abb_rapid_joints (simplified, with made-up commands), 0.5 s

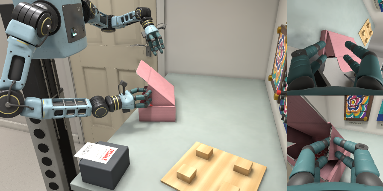R joints -24 27 -28 111 -154 -13 -101, 424 -74 124, 85 52 -1, 52 -85 -6, 0, tips 18 -9 129, 19 4 126, -19 6 127, -19 -8 130. L joints 12 69 -10 128 -99 67 -33, 450 216 255, 39 -47 -79, 17 -81 57, 41, tips 18 29 131, 19 -29 131, -19 -29 131, -19 29 131. Torso joints 792. Base. Camera 525 -957 517, -13 91 -40, 99 12 -5
T_ROB_R: MoveAbsJ [-23.5,27.4,-28.1,110.9,-153.9,-13.0,-101.5], v10, fine, tool0;
T_ROB_R: g_MoveTo 0.0;
T_ROB_R: Set_thumb [18.2,-9.4,129.4];
T_ROB_R: Set_index [18.6,3.9,126.3];
T_ROB_R: Set_middle [-18.6,5.9,126.6];
T_ROB_R: Set_ring [-18.6,-7.5,129.7];
T_ROB_L: MoveAbsJ [11.5,68.6,-10.5,127.9,-99.1,66.9,-33.5], v10, fine, tool0;
T_ROB_L: g_MoveTo 41.2;
T_ROB_L: Set_thumb [18.4,28.7,131.2];
T_ROB_L: Set_index [18.6,-28.6,131.0];
T_ROB_L: Set_middle [-18.6,-28.6,131.0];
T_ROB_L: Set_ring [-18.6,28.6,131.0];
Set_torso [791.6];
Set_base [0.0,0.0,0.0];

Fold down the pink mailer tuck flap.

T_ROB_R: MoveAbsJ [-22.9,28.0,-28.7,110.5,-153.6,-13.4,-100.7], v10, fine, tool0;
T_ROB_R: Set_thumb [18.4,8.9,118.7];
T_ROB_R: Set_index [18.6,-16.1,114.2];
T_ROB_R: Set_middle [-18.6,-18.6,112.0];
T_ROB_R: Set_ring [-18.6,20.8,110.6];
T_ROB_L: MoveAbsJ [50.0,41.5,-40.8,118.5,-109.8,104.4,18.1], v400, fine, tool0;
T_ROB_L: g_MoveTo 45.6;
T_ROB_L: Set_thumb [18.4,30.5,131.2];
T_ROB_L: Set_index [18.6,-30.1,131.0];
T_ROB_L: Set_middle [-18.6,-30.4,131.0];
T_ROB_L: Set_ring [-18.6,30.1,131.0];
